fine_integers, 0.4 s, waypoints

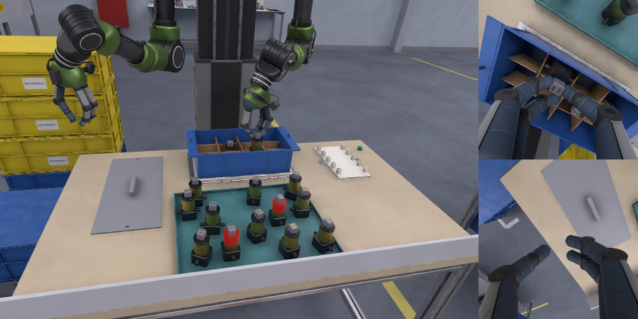R 343 -460 222, 0 0 -100, 45 89 0, 21, tips 0 -20 146, 12 18 146, -12 18 146. L 329 35 150, -2 8 -100, 41 -91 -8, 4, tips 0 12 145, 12 -15 147, -12 -2 145. Base. Camera 1145 -202 561, -83 19 -52, 19 98 5
34297,-46034,22176,-7193,-30529,-25,2125,0,-1987,14563,1151,1847,14631,-1151,1848,14631,32926,3461,14969,-29906,-6460,61,382,0,1246,14451,1152,-1453,14700,-1152,-239,14465,0,0,0

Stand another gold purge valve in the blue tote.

34290,-46030,22185,-7195,-30536,-16,2165,0,-2047,14490,1152,1841,14684,-1152,1841,14684,32892,3509,9788,-29919,-6484,30,0,0,-116,13858,1152,547,13801,-1151,-39,14365,1,-24,-2
